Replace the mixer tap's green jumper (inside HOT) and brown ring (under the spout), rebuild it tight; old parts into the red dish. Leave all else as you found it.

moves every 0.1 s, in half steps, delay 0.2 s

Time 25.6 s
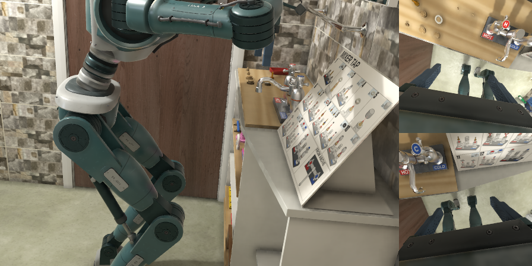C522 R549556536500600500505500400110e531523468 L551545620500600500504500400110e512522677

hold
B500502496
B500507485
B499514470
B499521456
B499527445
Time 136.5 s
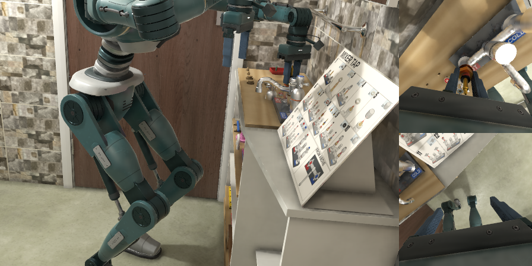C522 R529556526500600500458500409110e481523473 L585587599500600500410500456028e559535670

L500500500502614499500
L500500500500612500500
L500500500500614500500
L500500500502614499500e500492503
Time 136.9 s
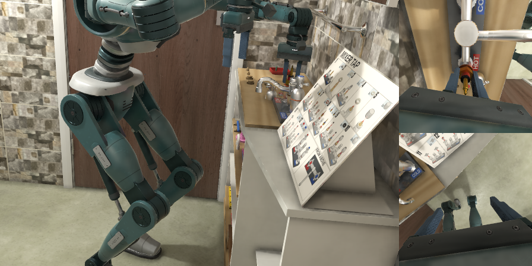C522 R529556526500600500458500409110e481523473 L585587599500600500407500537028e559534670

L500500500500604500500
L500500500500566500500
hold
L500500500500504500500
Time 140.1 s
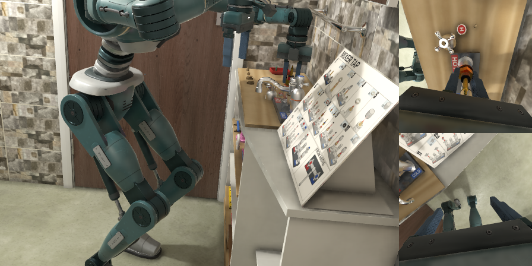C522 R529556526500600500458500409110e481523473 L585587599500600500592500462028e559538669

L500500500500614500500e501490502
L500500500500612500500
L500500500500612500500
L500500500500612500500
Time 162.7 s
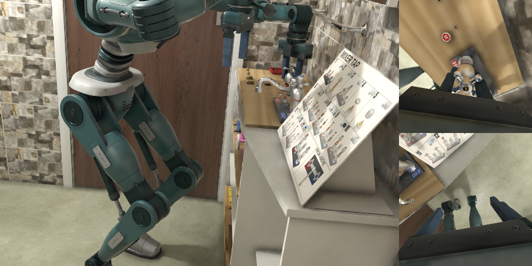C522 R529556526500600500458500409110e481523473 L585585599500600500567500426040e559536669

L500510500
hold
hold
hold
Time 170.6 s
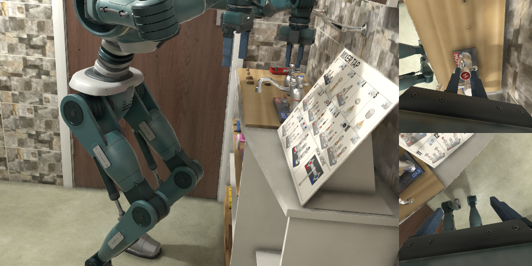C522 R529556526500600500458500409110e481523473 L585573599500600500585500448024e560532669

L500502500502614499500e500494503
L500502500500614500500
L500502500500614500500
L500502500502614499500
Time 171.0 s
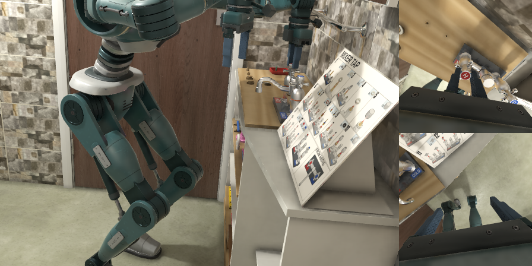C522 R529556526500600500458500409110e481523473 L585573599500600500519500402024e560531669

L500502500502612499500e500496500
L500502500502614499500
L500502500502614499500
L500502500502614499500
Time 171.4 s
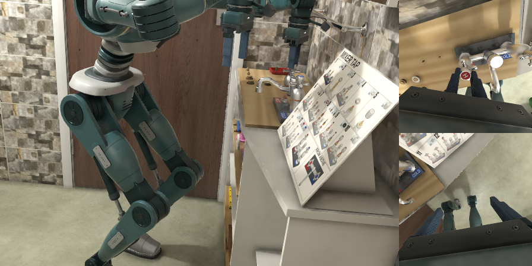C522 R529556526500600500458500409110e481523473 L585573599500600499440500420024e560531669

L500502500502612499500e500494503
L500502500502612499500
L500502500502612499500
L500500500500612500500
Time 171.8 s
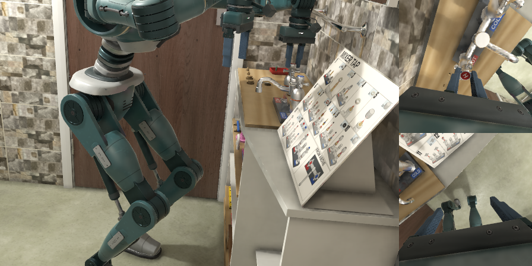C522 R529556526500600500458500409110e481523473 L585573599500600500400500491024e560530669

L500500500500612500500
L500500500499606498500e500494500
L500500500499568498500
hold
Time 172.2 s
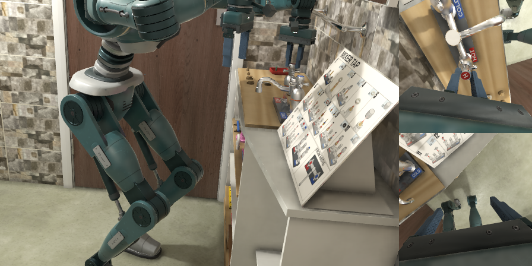C522 R529556526500600500458500409110e481523473 L585573599500600500426500567024e560530669

L500500500500504500500
hold
hold
L500500500500456500514
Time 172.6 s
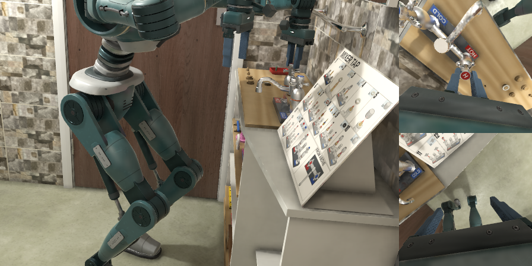C522 R529556526500600500458500409110e481523473 L585573599500600500449500586024e560529669

L500500500500410500512
L500500500500392500500
L500500500500392500500e500496503
L500502500500392500500
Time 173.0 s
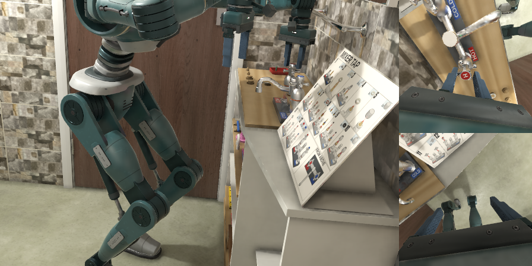C522 R529556526500600500458500409110e481523473 L585573599500600500419500558036e560530669

L500500500500390500500
L500500500500390500500
L500500500500392500500
L500500500498392501500
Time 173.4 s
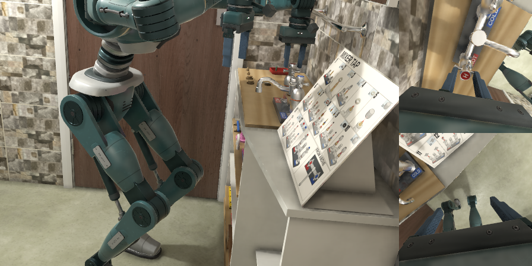C522 R529556526500600500458500409110e481523473 L585573599500600500402500481036e560530669

L500500500498392501500e500496500
L500500500500392500500
L500500500500392500500
L500500500500390500500
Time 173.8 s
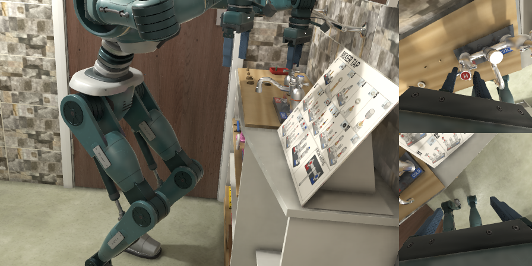C522 R529556526500600500458500409110e481523473 L585573599500600500445500417036e560530669

L500500500500390500500
L500500500500392500500
L500500500500392500500e500498500
L500500500498392501500
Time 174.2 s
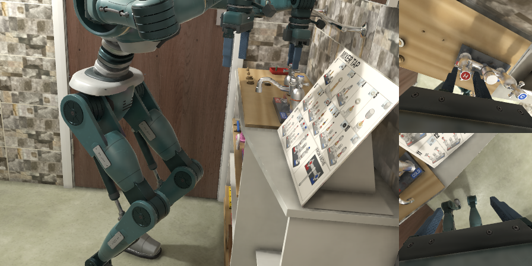C522 R529556526500600500458500409110e481523473 L585573599500600500522500403036e560531669

L500500500497392500500
L500500500500392500500
L500500500500398500477e500500500
L500500500500436500500
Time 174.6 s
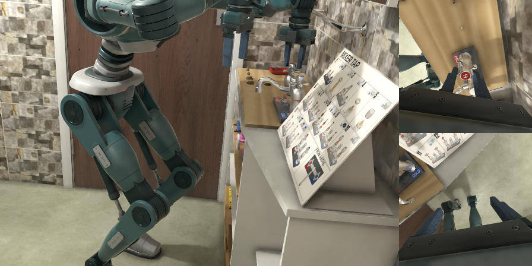C522 R529556526500600500458500409110e481523473 L585573599500600499585500447036e560532669

L500500500500488500500
L500500500500544500500
L500500500500586500500
L500500500500606500500
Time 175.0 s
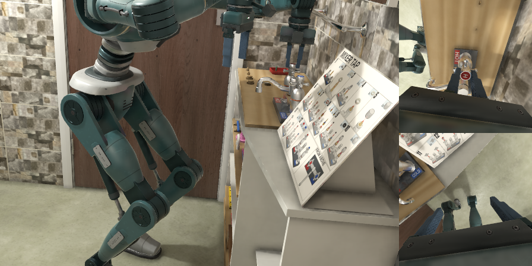C522 R529556526500600500458500409110e481523473 L585573599500600500597500477024e560532669

L500500500502608499500e502492499
L500500500502608499500
L500500500500608500500
L500500500500608500500
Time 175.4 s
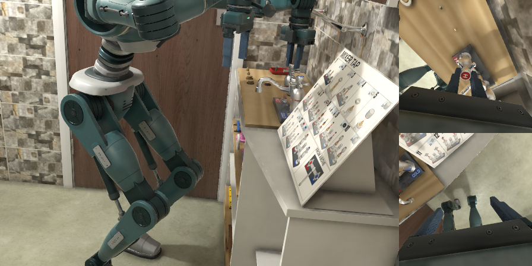C522 R529556526500600500458500409110e481523473 L585573599500600500554500416024e560531669

L500500500500610500500
L500500500500610500500e500496500
L500500500502608499500
L500500500502608499500
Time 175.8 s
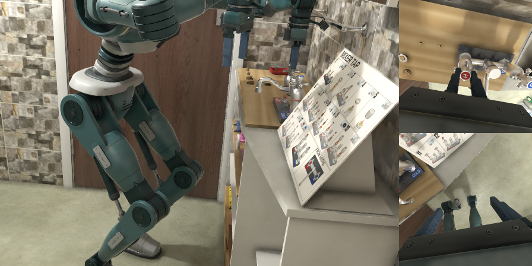C522 R529556526500600500458500409110e481523473 L585573599500600500468500405024e560531669

L500500500500610500500
L500500500500610500500e500494503
L500500500502608499500
L500500500502606499500
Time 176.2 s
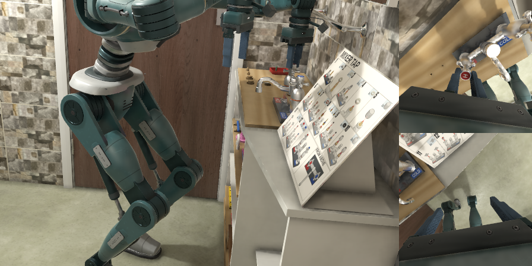C522 R529556526500600500458500409110e481523473 L585573599499600500414499448024e560531669

L500500500499608498500
L500500500499610498500
L500500500499608498500e500494500
L500500500502608499500
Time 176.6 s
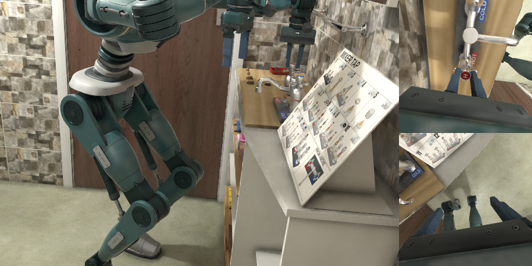C522 R529556526500600500458500409110e481523473 L585573599500600500403500525024e560530669

L500500500500602497500
L500500500499564498500
L500500500500524500500
hold
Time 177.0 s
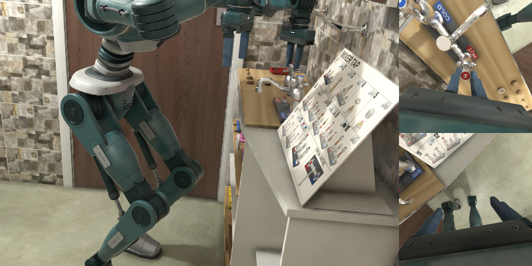C522 R529556526500600500458500409110e481523473 L585573599500600500446500584024e560530669

hold
L500500500500456500515
L500500500500410500512e500496503
L500500500500392500500
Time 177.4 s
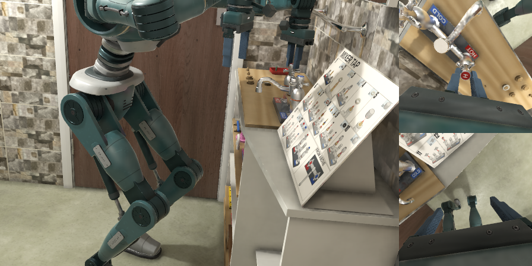C522 R529556526500600500458500409110e481523473 L585573599500600500446500584024e560530669

L500500500500392500500
L500500500500390500500
L500502500500390500500
L500500500500392500500e500496500
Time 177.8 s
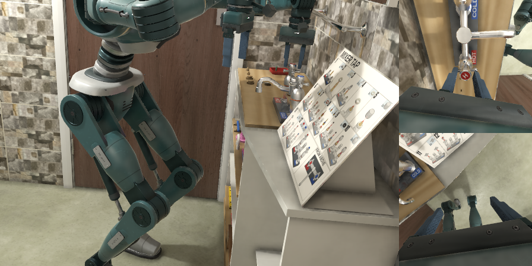C522 R529556526500600500458500409110e481523473 L585573599500600500402500522036e560530669

L500500500500392500500
L500498500499390498500
L500500500498392501500
L500500500498392501500
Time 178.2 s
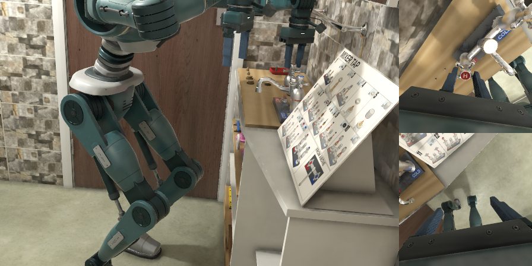C522 R529556526500600500458500409110e481523473 L585573599500600500417500445036e560530669

L500502500500390500500
L500500500500390500500e500500500
L500500500500390500500
L500500500500392500500
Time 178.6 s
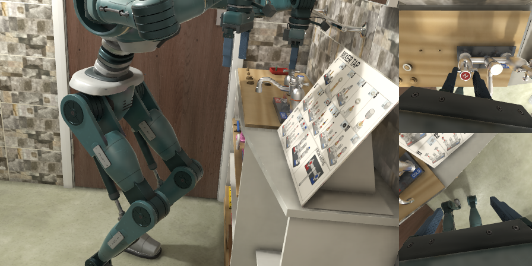C522 R529556526500600500458500409110e481523473 L585573599500600500482500402036e560531669

L500500500498392501500e500496503
L500500500498390501500
L501498502500392500500
L500500500500392500500
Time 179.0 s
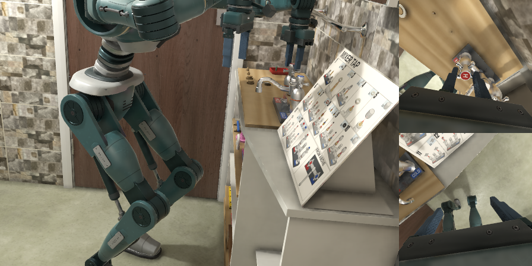C522 R529556526500600500458500409110e481523473 L585573599500600500566500425036e560531669

L500500500500398500478
L500500500500438500500
L500500500500488500500
L500500500500544500500
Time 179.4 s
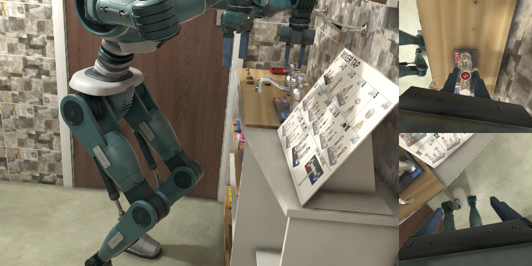C522 R529556526500600500458500409110e481523473 L585573599500600500598500480029e560532669

L500502500500586500500e500492503
L500502500500606500500
L500500500500608500500
L500502500500608500500
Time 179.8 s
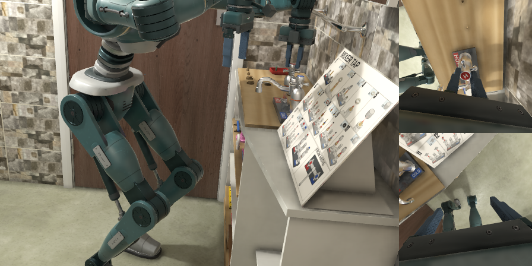C522 R529556526500600500458500409110e481523473 L585573599500600500583500444024e560531669

L500502500500610500500
L500502500500608500500
L500500500500608500500e500494500
L500502500500608500500
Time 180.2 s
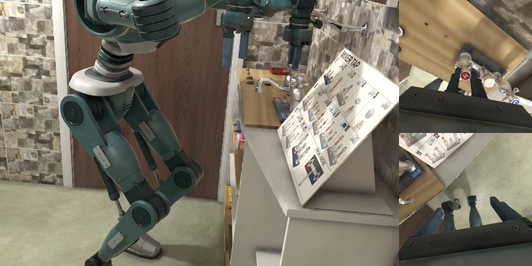C522 R529556526500600500458500409110e481523473 L586573599500600500517500402024e560531669

L500502500499608498500
L500500500499608498500
L498500501500608500500
L498500501502608499500e500492503
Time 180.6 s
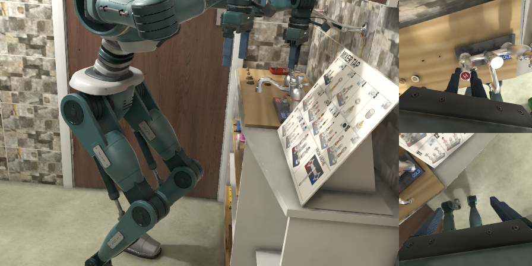C522 R529556526500600500458500409110e481523473 L586573599500600499442500419024e560531669

L500502500502608499500
L500500500500610500500
L500500500500610500500
L500500500502608499500
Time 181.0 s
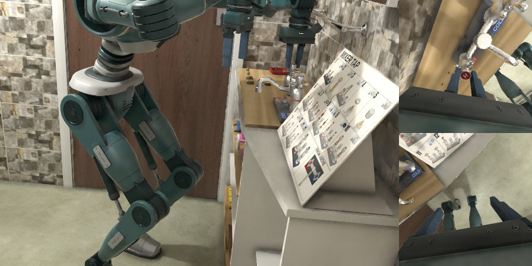C522 R529556526500600500458500409110e481523473 L585573599500600500401500485024e560530669

L500500500502608499500e500496500
L500500500500608500500
L500500500500602500500
L500500500500564500500
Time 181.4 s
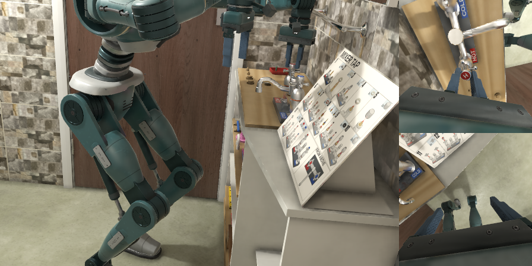C522 R529556526500600500458500409110e481523473 L585573599500600500421500561024e560530669

hold
L500500500500504500500
hold
hold
